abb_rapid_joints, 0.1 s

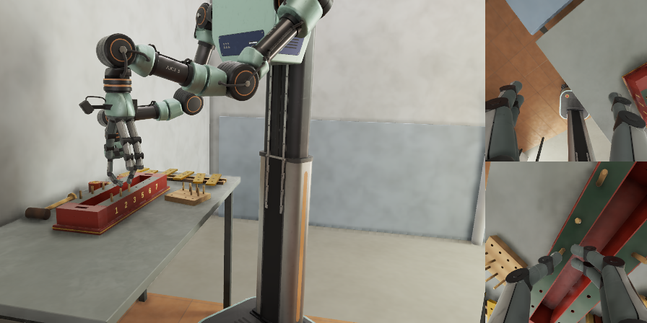R joints 5 14 80 21 -94 17, 407 -303 874, -14 13 -98, 93 -32 -17, 13, tips 0 -15 145, 12 15 147, -12 15 147. L joints 38 -10 67 -8 -105 94, 599 156 1055, 0 0 -100, 0 -100 0, 126, tips 0 75 145, 12 -74 147, -12 -74 147. Torso joints 916. Base. Camera 923 969 1222, -63 -75 -20, -77 64 2
T_ROB_R: MoveAbsJ [5.2,14.0,79.8,21.4,-93.5,16.9], vmax, fine, tool0;
T_ROB_R: g_MoveTo 13.1;
T_ROB_R: Set_thumb [0.0,-15.1,145.0];
T_ROB_R: Set_index [11.5,15.2,146.6];
T_ROB_R: Set_middle [-11.5,14.9,146.5];
T_ROB_L: MoveAbsJ [38.1,-10.1,66.8,-8.2,-105.2,94.2], vmax, fine, tool0;
T_ROB_L: g_MoveTo 126.1;
T_ROB_L: Set_thumb [0.0,75.1,145.4];
T_ROB_L: Set_index [11.5,-74.1,146.5];
T_ROB_L: Set_middle [-11.5,-74.1,146.5];
Set_torso [916.4];
Set_base [0.0,0.0,0.0];

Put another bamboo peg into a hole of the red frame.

T_ROB_R: MoveAbsJ [4.7,13.7,77.7,20.7,-90.9,16.3], vmax, fine, tool0;
T_ROB_R: g_MoveTo 17.0;
T_ROB_R: Set_thumb [0.0,-19.1,147.8];
T_ROB_R: Set_index [11.5,15.5,147.0];
T_ROB_R: Set_middle [-11.5,14.3,146.6];
T_ROB_L: MoveAbsJ [38.5,-10.2,66.2,-8.3,-105.1,94.3], vmax, fine, tool0;
Set_torso [915.4];
Set_base [0.2,0.0,0.0];
